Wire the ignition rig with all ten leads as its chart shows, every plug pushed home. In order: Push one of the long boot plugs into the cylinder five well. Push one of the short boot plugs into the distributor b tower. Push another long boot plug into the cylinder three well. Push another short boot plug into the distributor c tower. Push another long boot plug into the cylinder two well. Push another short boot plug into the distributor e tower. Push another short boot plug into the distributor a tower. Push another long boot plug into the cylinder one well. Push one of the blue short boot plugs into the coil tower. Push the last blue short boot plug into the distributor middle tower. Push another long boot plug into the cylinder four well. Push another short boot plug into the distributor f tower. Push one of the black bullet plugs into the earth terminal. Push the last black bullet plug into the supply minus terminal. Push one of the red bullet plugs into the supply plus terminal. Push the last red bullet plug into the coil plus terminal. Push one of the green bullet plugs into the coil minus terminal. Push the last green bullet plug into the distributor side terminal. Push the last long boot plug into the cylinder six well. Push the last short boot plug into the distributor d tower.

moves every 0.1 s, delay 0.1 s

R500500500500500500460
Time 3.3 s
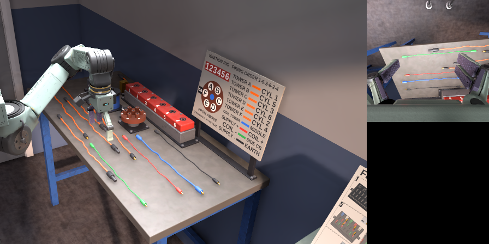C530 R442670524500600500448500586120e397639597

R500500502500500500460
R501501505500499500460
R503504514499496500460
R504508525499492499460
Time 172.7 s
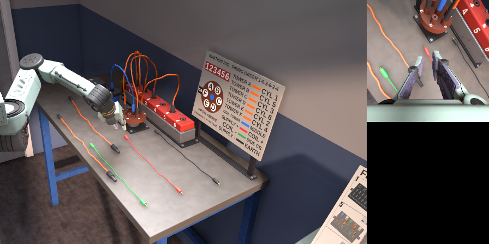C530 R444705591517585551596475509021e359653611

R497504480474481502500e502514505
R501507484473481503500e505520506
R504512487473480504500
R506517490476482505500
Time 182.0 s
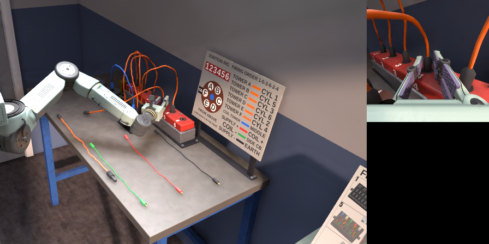C530 R488700646532499595595500468027e390660608

hold
hold
hold
hold
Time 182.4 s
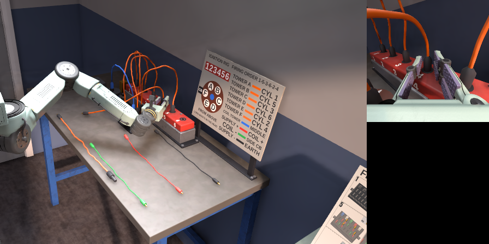C530 R488700646532499595595500468027e390660609

hold
hold
hold
hold
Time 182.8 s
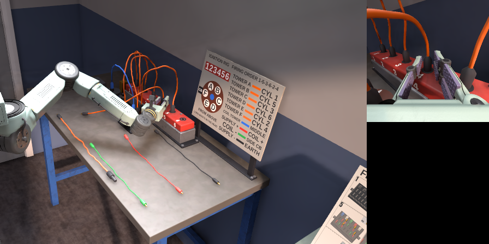C530 R488700646532499595595500468027e390660609

hold
hold
hold
hold
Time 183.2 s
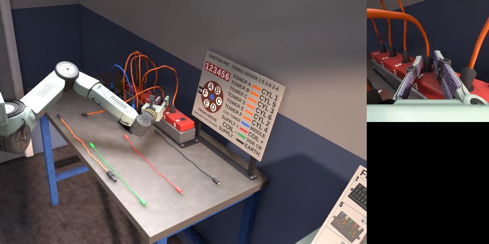C530 R488700646532499595595500468027e390660609

hold
hold
hold
hold
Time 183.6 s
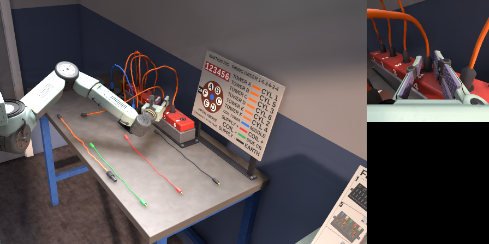C530 R488700646532499595595500468027e390660609

hold
hold
hold
hold
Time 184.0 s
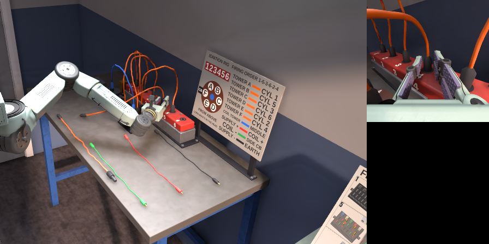C530 R488700646532499595595500468027e390660609

hold
hold
hold
hold
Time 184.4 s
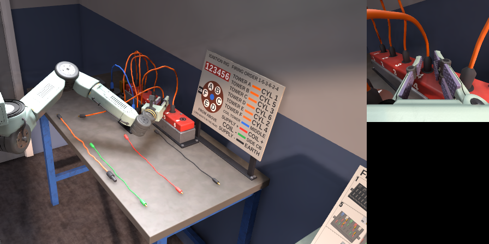C530 R488700646532499595595500468027e390660609

hold
hold
hold
hold
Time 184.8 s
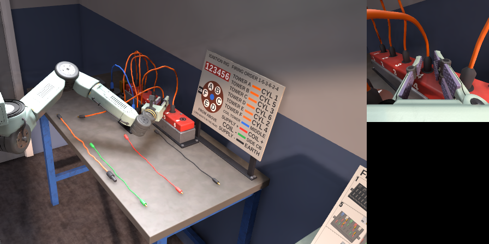C530 R488700646532499595595500468027e390660609

hold
hold
hold
hold
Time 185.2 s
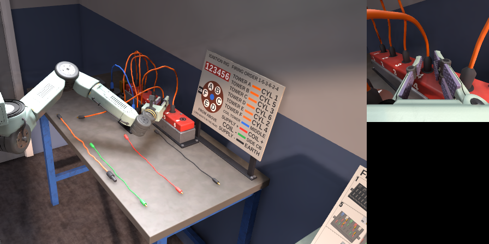C530 R488700646532499595595500468027e390660609

hold
hold
hold
hold
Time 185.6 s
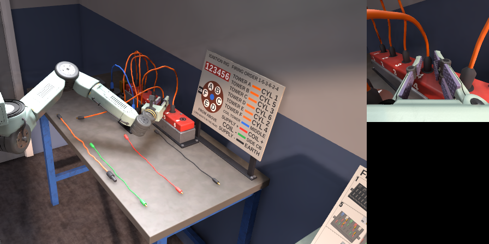C530 R488700646532499595595500468027e390660609

hold
hold
hold
hold
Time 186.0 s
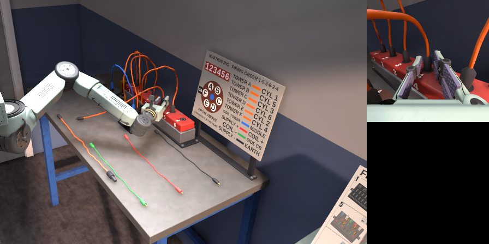C530 R488700646532499595595500468027e390660609

hold
hold
hold
hold
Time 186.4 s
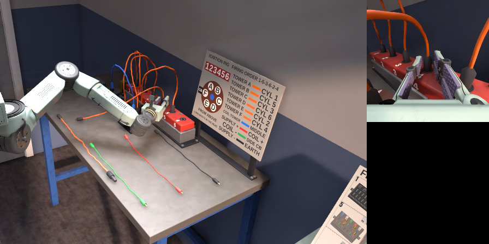C530 R488700646532499595595500468027e390660609

hold
hold
hold
hold
